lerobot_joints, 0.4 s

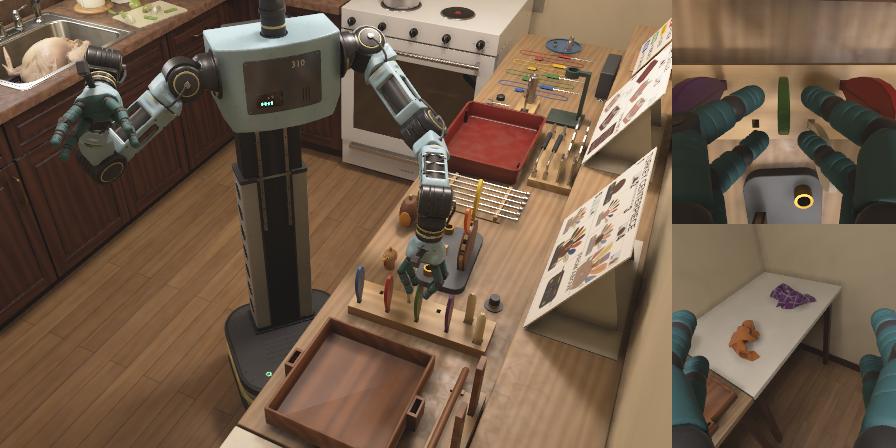R joints 11 52 47 137 -128 89 -64, 436 -451 550, 95 -19 -24, -23 -97 -13, 112, tips 19 -66 131, 19 66 131, -19 66 131, -19 -66 131. L joints 57 18 -48 58 51 -87 70, 613 152 133, 11 -12 -99, -73 -68 0, 23, tips 19 19 131, 19 -21 131, -19 -19 131, -19 18 131. Torso joints 832. Base. Camera 1558 -401 1168, -74 27 -62, 35 94 -1
{"right_j1.pos": 11.0, "right_j2.pos": 51.7, "right_j3.pos": 46.6, "right_j4.pos": 137.1, "right_j5.pos": -128.0, "right_j6.pos": 89.4, "right_j7.pos": -63.8, "right_grip.pos": 100, "right_thumb_x.pos": 18.6, "right_thumb_y.pos": -65.8, "right_thumb_z.pos": 131.2, "right_index_x.pos": 18.6, "right_index_y.pos": 65.7, "right_index_z.pos": 131.2, "right_middle_x.pos": -18.6, "right_middle_y.pos": 65.7, "right_middle_z.pos": 131.2, "right_ring_x.pos": -18.6, "right_ring_y.pos": -65.7, "right_ring_z.pos": 131.2, "left_j1.pos": 57.1, "left_j2.pos": 17.5, "left_j3.pos": -48.2, "left_j4.pos": 58.2, "left_j5.pos": 51.2, "left_j6.pos": -86.7, "left_j7.pos": 69.8, "left_grip.pos": 21, "left_thumb_x.pos": 18.6, "left_thumb_y.pos": 18.8, "left_thumb_z.pos": 131.0, "left_index_x.pos": 18.6, "left_index_y.pos": -20.6, "left_index_z.pos": 130.7, "left_middle_x.pos": -18.6, "left_middle_y.pos": -19.0, "left_middle_z.pos": 131.2, "left_ring_x.pos": -18.6, "left_ring_y.pos": 18.3, "left_ring_z.pos": 131.4, "t1.pos": 832.0, "forward.pos": 0.0, "left.pos": 0.0, "turn_left.pos": 0.0}

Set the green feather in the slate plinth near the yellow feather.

{"right_j1.pos": 11.0, "right_j2.pos": 51.7, "right_j3.pos": 46.7, "right_j4.pos": 137.1, "right_j5.pos": -127.9, "right_j6.pos": 89.4, "right_j7.pos": -63.8, "right_grip.pos": 100, "right_thumb_x.pos": 18.6, "right_thumb_y.pos": -65.8, "right_thumb_z.pos": 131.2, "right_index_x.pos": 18.6, "right_index_y.pos": 65.7, "right_index_z.pos": 131.2, "right_middle_x.pos": -18.6, "right_middle_y.pos": 65.7, "right_middle_z.pos": 131.2, "right_ring_x.pos": -18.6, "right_ring_y.pos": -65.7, "right_ring_z.pos": 131.2, "left_j1.pos": 56.2, "left_j2.pos": 15.8, "left_j3.pos": -48.7, "left_j4.pos": 54.2, "left_j5.pos": 50.1, "left_j6.pos": -82.9, "left_j7.pos": 68.3, "left_grip.pos": 9, "left_thumb_x.pos": 18.6, "left_thumb_y.pos": 10.9, "left_thumb_z.pos": 131.0, "left_index_x.pos": 18.6, "left_index_y.pos": -14.4, "left_index_z.pos": 130.7, "left_middle_x.pos": -18.6, "left_middle_y.pos": -11.3, "left_middle_z.pos": 131.2, "left_ring_x.pos": -18.6, "left_ring_y.pos": 9.0, "left_ring_z.pos": 131.4, "t1.pos": 832.1, "forward.pos": 0.0, "left.pos": 0.0, "turn_left.pos": 0.0}
